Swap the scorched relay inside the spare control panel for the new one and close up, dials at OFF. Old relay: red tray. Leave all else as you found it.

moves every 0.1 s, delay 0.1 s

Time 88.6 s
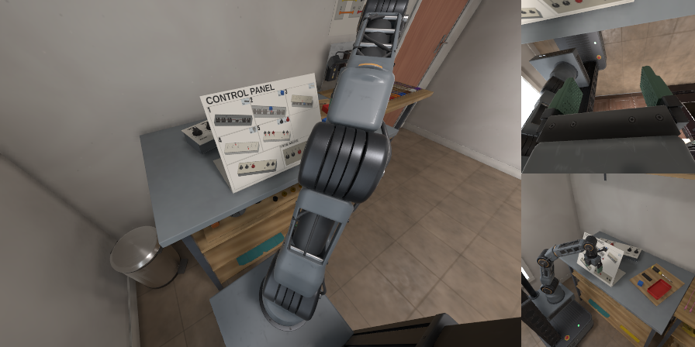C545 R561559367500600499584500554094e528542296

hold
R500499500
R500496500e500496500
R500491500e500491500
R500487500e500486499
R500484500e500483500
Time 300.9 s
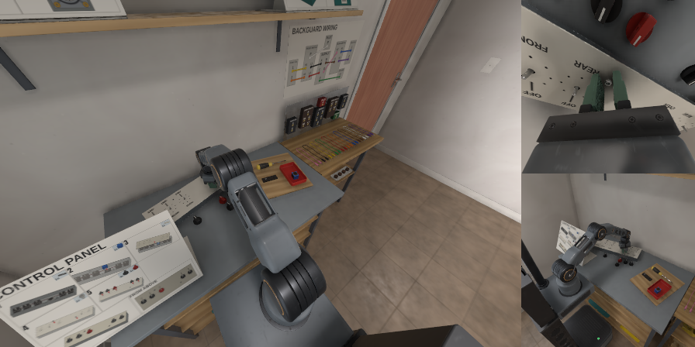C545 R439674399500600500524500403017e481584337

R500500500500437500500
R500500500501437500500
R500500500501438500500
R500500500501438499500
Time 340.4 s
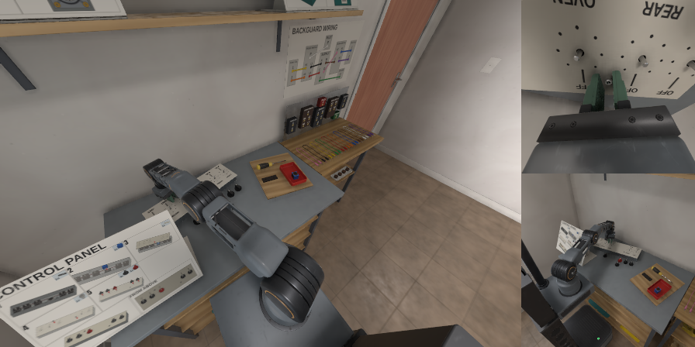C545 R394675377500600500478500403017e459606326

R500500500501439500500
R500500500501438500500
R500499500501438500500
R500500500500438500500
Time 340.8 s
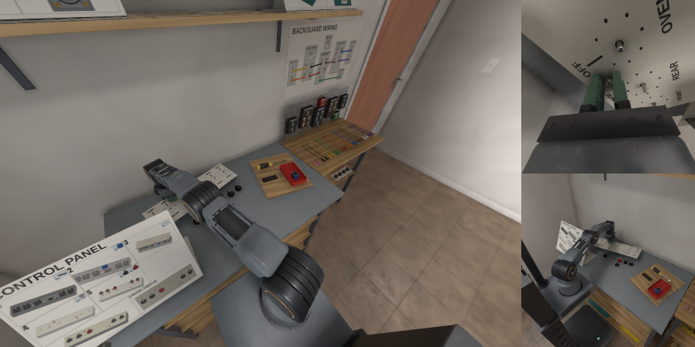C545 R394675377500600500569500428017e459606326

R500500500500438500500
R501501500501438500500
R500500500501438500500
R500499500501438500500
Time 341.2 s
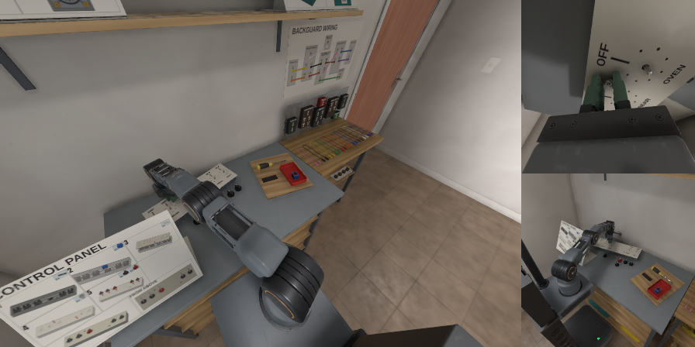C545 R394675377500600500600500509017e459606326

R500500500501438499500
R500500500501439500500
R500500499500438500500
R500500500500438500500
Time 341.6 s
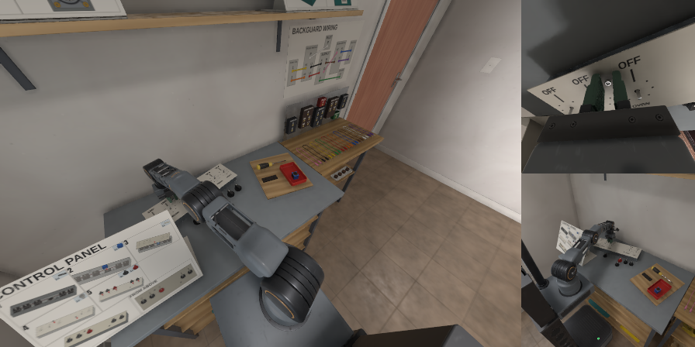C545 R394675377500600500565500576017e459606326

R501500500501439500500
R501500500501438500500
R500499500501438500500
R500500500501438500500
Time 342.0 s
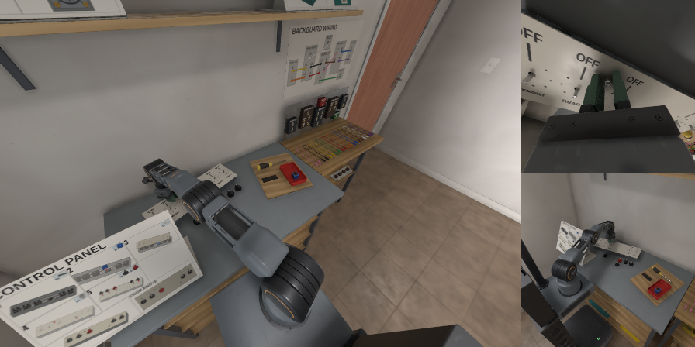C545 R394675377500600500482500598017e459606326

R500500500501439500500
R500500500501438500500
R500500500501438500500
R500500500501438500500
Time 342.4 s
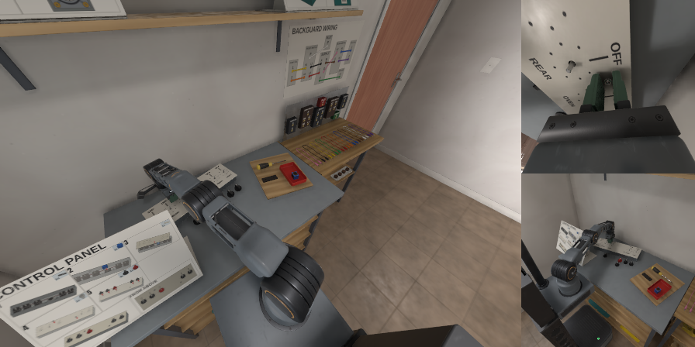C545 R394675377500600500412500548017e459606326

R500500500501438500500
R500500500501439500500
R500500500501442499483
R500499500500463500500
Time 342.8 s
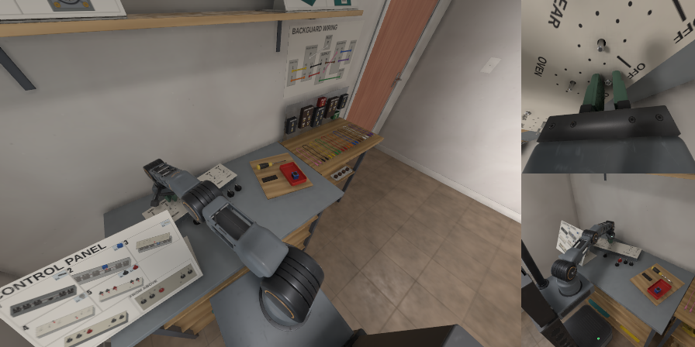C545 R394675377500600500411500454017e459606326

R500500500500485500500
hold
R500500500500500500500
hold
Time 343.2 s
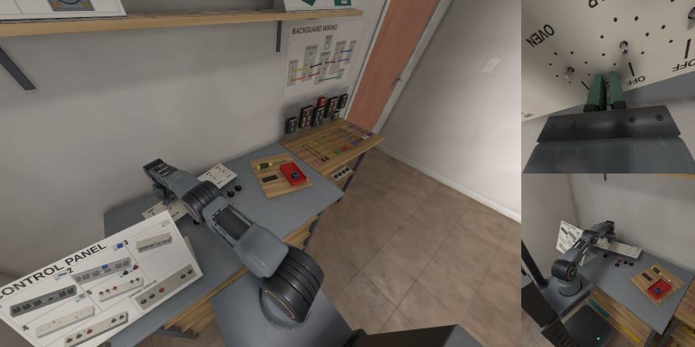C545 R394675377500600500418500443009e459606326

hold
hold
R500500500500525500500
R500500500500549500500
R500500500499561500500
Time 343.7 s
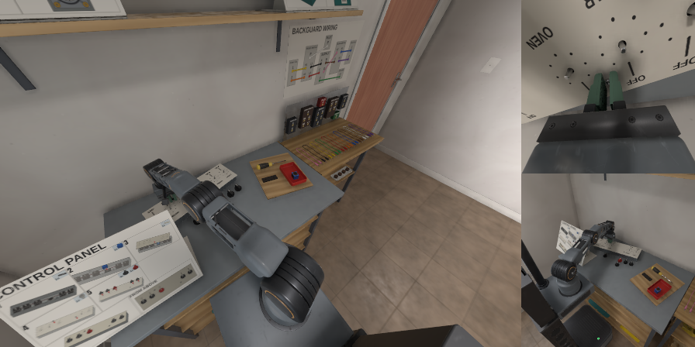C545 R394675377500600500407500463009e459606326

R500500500499561500500
R500500500499562500500
R500500500500562500500
R500500500500562500500
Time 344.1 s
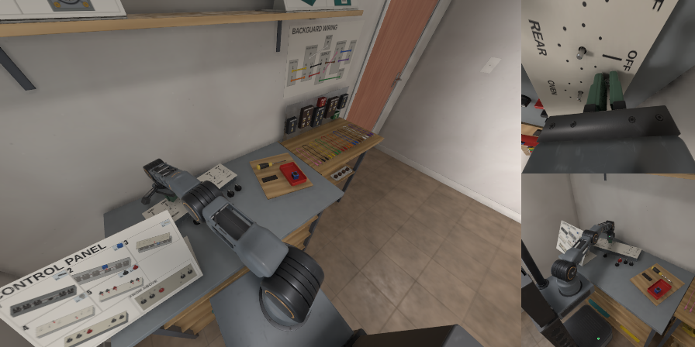C545 R394675377500600500412500548009e459606326

R500500500499562500500
R500500500499562500500
R500500500499562500500
R500500500499562500500
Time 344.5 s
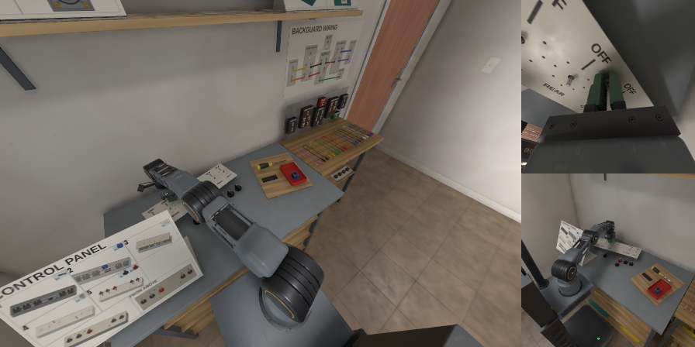C545 R394675377500600500482500598009e459606326

R500500500499562501500
R500500501500562500500
R500500501499562500500
R500500501499562500500
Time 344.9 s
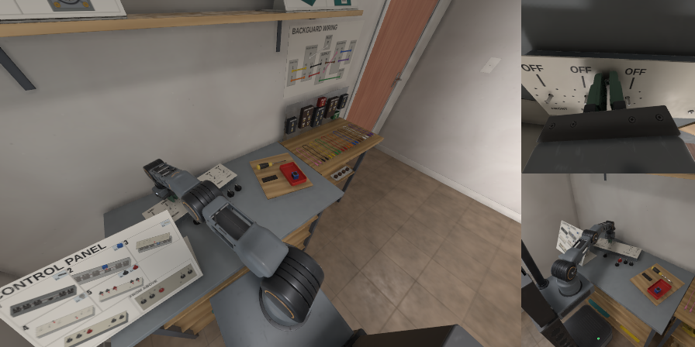C545 R394675377500600500573500568009e459607326

R500500501500562500500
R500500501500562500500
R500500501500562500500
R500500501500562500500
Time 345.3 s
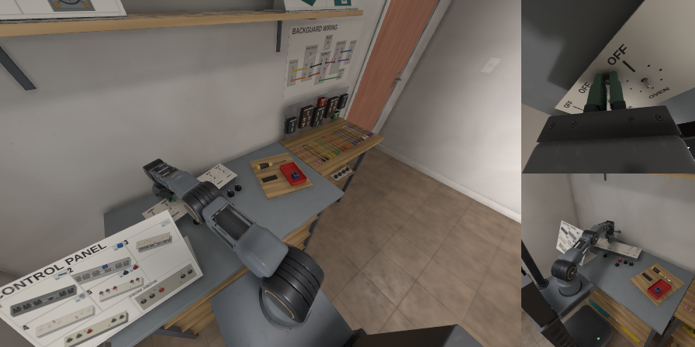C545 R394675377500600500600500497009e459607326

R500500501500562500500
R500500501500562500500
R500500501500562501500
R500500501500562501500
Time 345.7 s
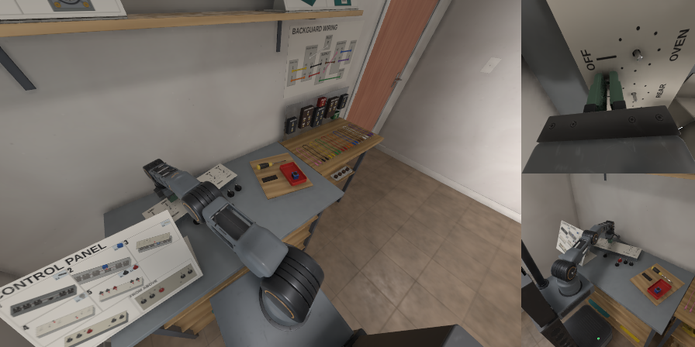C545 R394675377500600500552500415009e459606326

R500500501499562500500
R500500501499561500500
R500500500500557500510
R500500500500537500508
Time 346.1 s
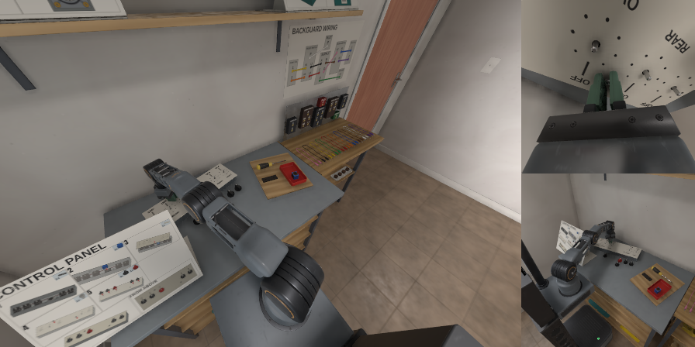C545 R394675377500600500469500405009e459606326

R500500500500515500500
hold
hold
R500500500
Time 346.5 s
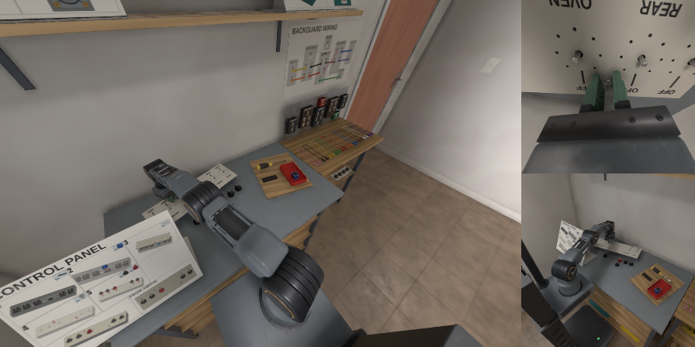C545 R394675377500600500456500410017e459606326

hold
hold
R509489506500498500529
R520479512501496500500
R533476521503493500500
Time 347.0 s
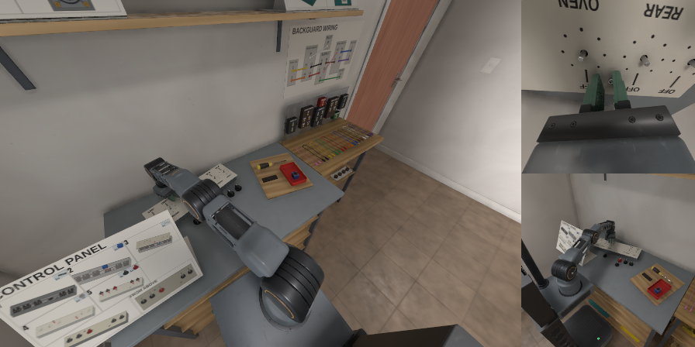C545 R398671380500600501459500409017e461600326

R542481526503491500500
R546484529503490500500
R547485529503489500500
R547488529503489499500
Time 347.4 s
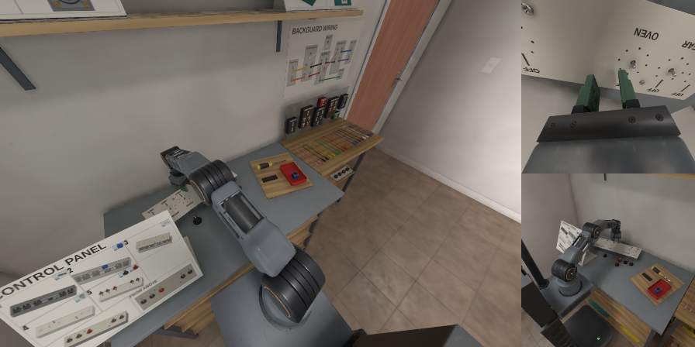C545 R416664391499600505472504404041e471586330

R547492529503490499500
R548496530503490499500
R548498530504490499500
R548499530504490499500
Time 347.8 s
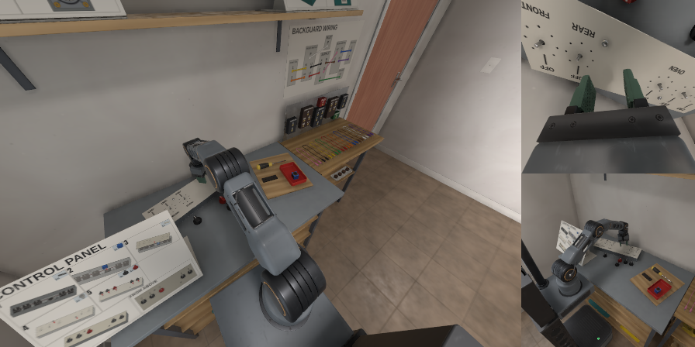C545 R435661403499600509487509401046e480580334

R548500530503490499500
R548500531503490499500
R548500530504490499500
R549500530504490498500
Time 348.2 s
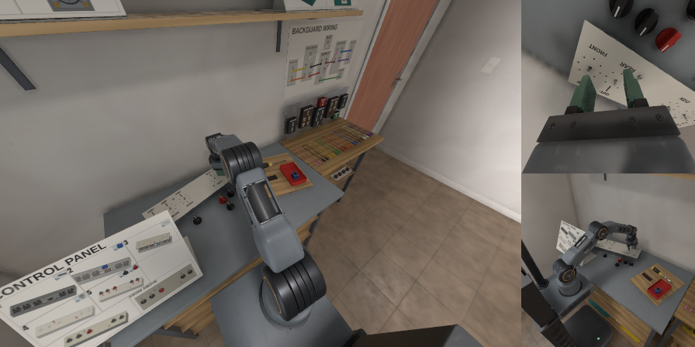C545 R458661417498599514504514401046e490578339

R549500530504490498500
R548502530503490498500
R548504530503490498500
R547508530504490498500
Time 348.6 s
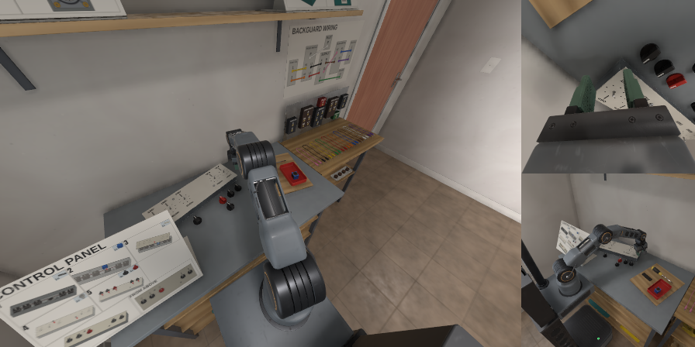C545 R475662428498598517517518403046e499582344

R547510530504490498500
R547512529504490498500
R545513528503490498500
R537516523503492498500
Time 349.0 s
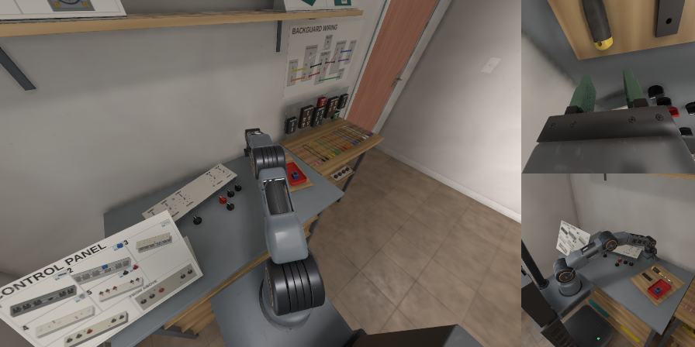C545 R495667440498598522531522408046e508591350

R527517516502494499500
R514513508502497499500
R505507503
hold
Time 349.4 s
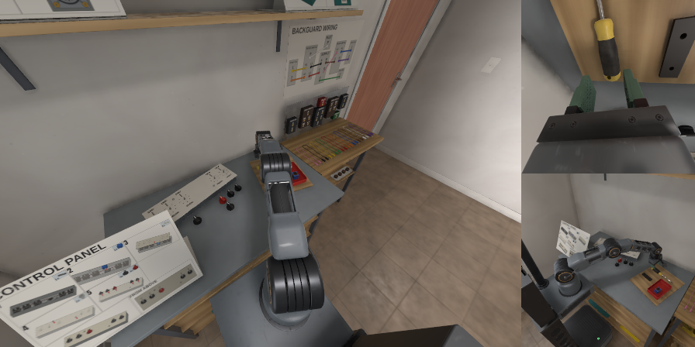C545 R502672445498597524537523410046e512598352

hold
hold
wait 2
R499511501
R498522501500499500500
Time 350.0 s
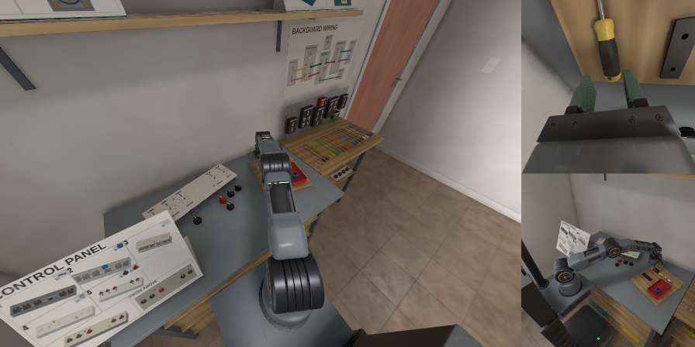C545 R502673445498597524537524410046e511599353

R497526502
R498521503
R499518504
R500516504500500500460
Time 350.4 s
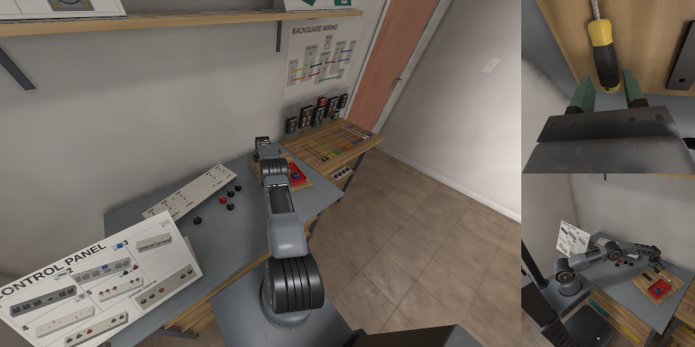C545 R501682446498597524538523410046e511607354

R500511502500500500460
R500504501500500500460
hold
R500501500500500500460
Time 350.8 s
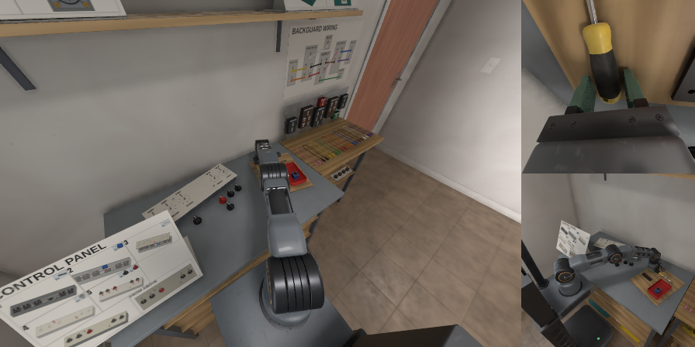C545 R501686447497597524538523410039e511611355

R500500500500500500466
R500497500
R500485500
R500472500501497499500
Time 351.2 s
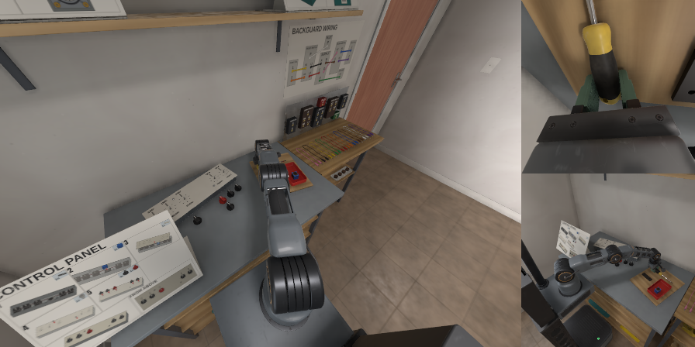C545 R501685447497597524538523410033e511609354

R501467499502487495500
R502470497502475491500
R503474497502464486500
R504476496503457483500
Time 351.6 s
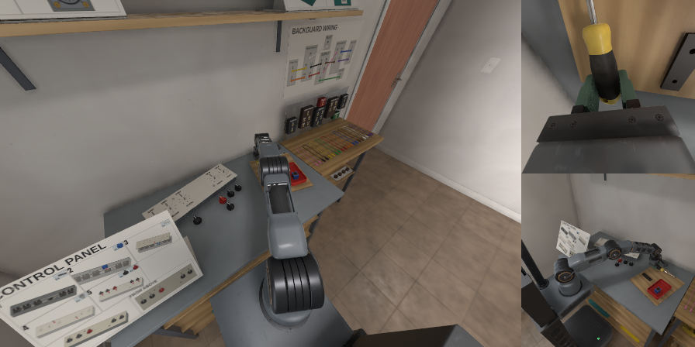C545 R501673446499597526560521423033e511598352

R504477496502453481500
R505477496501453480500
R505477495500454480500
R504477495500454479500
